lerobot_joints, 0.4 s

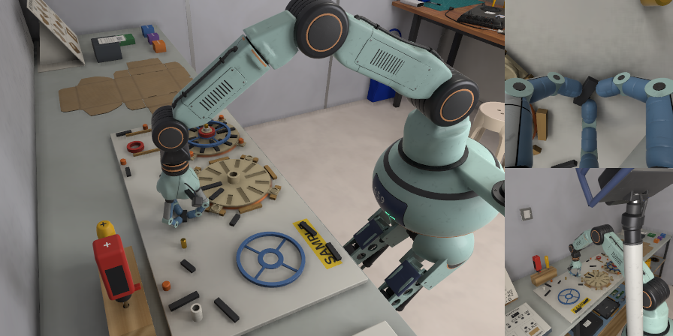R joints 5 45 74 1 51 7, 584 -57 12, 0 0 -100, 98 -22 0, 18, tips 0 -17 133, 15 9 133, -14 9 133. Torso joints 224. Base. Camera 644 650 678, -25 -76 -60, -95 32 0
{"j1.pos": 5.3, "j2.pos": 45.4, "j3.pos": 73.6, "j4.pos": 1.2, "j5.pos": 51.1, "j6.pos": 6.5, "grip.pos": 13, "thumb_x.pos": 0.0, "thumb_y.pos": -17.0, "thumb_z.pos": 132.7, "index_x.pos": 14.8, "index_y.pos": 8.7, "index_z.pos": 132.7, "middle_x.pos": -14.2, "middle_y.pos": 8.8, "middle_z.pos": 132.6, "t1.pos": 223.9, "forward.pos": 0.0, "left.pos": 0.0, "turn_left.pos": 0.0}

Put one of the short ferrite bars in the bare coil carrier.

{"j1.pos": 5.3, "j2.pos": 45.4, "j3.pos": 73.6, "j4.pos": 1.2, "j5.pos": 51.1, "j6.pos": 6.5, "grip.pos": 8, "thumb_x.pos": 0.0, "thumb_y.pos": -15.0, "thumb_z.pos": 131.4, "index_x.pos": 11.6, "index_y.pos": 6.8, "index_z.pos": 130.3, "middle_x.pos": -11.4, "middle_y.pos": 6.6, "middle_z.pos": 130.3, "t1.pos": 223.9, "forward.pos": -0.1, "left.pos": 0.0, "turn_left.pos": 0.0}
